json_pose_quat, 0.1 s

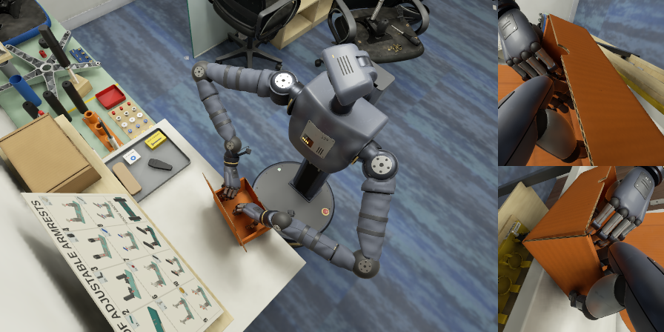R 423 -163 769, 55 -10 -83, 23 97 4, 21, tips 16 34 123, 21 70 125, 4 68 125, -12 65 122, -28 66 109. L 443 -20 758, 48 -16 -86, 25 97 -4, 54, tips 13 -14 124, 20 -83 125, 4 -83 125, -12 -84 122, -28 -86 110. Base. Camera 763 205 2015, -36 -28 -89, -71 70 7
{"right": {"position": [0.423, -0.163, 0.769], "rotation": [0.294, 0.117, 0.948, -0.017], "gripper": 0.021, "thumb": [0.016, 0.034, 0.123], "index": [0.021, 0.070, 0.125], "middle": [0.004, 0.068, 0.125], "ring": [-0.012, 0.065, 0.122], "little": [-0.028, 0.066, 0.109]}, "left": {"position": [0.443, -0.020, 0.758], "rotation": [0.257, 0.117, 0.958, -0.055], "gripper": 0.054, "thumb": [0.013, -0.014, 0.124], "index": [0.020, -0.083, 0.125], "middle": [0.004, -0.083, 0.125], "ring": [-0.012, -0.084, 0.122], "little": [-0.028, -0.086, 0.110]}, "base": [0.000, 0.000, 0.000]}

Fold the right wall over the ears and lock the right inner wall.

{"right": {"position": [0.423, -0.166, 0.772], "rotation": [0.300, 0.119, 0.946, -0.018], "gripper": 0.005, "thumb": [0.017, 0.049, 0.118], "index": [0.020, 0.057, 0.122], "middle": [0.004, 0.061, 0.123], "ring": [-0.012, 0.061, 0.121], "little": [-0.028, 0.065, 0.109]}, "left": {"position": [0.445, -0.019, 0.752], "rotation": [0.255, 0.116, 0.959, -0.048], "gripper": 0.056, "thumb": [0.015, -0.012, 0.124], "index": [0.021, -0.081, 0.125]}}
